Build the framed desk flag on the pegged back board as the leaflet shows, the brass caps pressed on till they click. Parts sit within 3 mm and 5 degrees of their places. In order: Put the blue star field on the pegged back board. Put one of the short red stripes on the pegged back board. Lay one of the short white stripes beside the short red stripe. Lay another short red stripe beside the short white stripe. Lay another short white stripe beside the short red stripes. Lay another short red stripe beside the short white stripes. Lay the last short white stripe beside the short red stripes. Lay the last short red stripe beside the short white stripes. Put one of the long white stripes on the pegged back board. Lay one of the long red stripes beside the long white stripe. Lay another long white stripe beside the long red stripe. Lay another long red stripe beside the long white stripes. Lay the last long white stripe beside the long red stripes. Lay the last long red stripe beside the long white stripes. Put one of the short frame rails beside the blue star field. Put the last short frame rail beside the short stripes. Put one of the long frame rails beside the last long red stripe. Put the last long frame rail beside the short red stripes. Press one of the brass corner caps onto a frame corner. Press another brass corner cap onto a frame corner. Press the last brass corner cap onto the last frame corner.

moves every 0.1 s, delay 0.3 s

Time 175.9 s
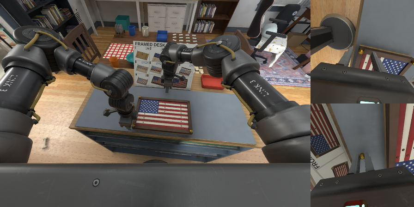C557 R520648376500600501490501401015e552554331 L465641312500600500510500600061e415547329 E500556

R543493468 L450489517
R541497470 L450488517
R536497474 L450488517
R530497478 L454488515
R523498483499500500500 L459489514
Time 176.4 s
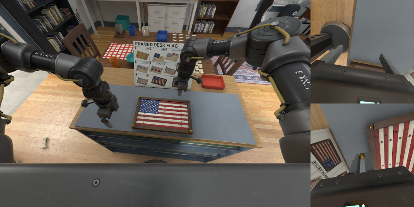C557 R537641363500600501490501401015e581543330 L443636319500600500510500600110e389541319 E500556

R516499488 L466490511
R511499493 L473492509e482494483
R505499497 L482494507e489495489
L488496505e493497493
Le499497498
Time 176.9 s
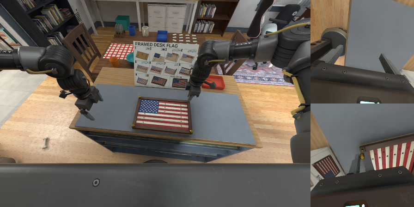C557 R552639353500600500490500401015e598541325 L419630327500600500510500600110e369538305 E500556

R500500500
L500500500
hold
hold
hold
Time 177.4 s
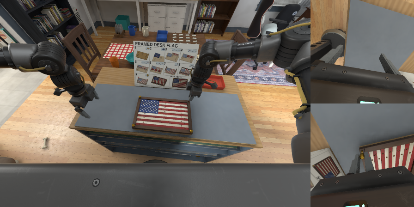C557 R553639352500600500490500401015e599541325 L415629329500600500510500600110e367536302 E500556

R500505500
R500510500500499500500
R500512500
R500512500
R500509500
R500507500
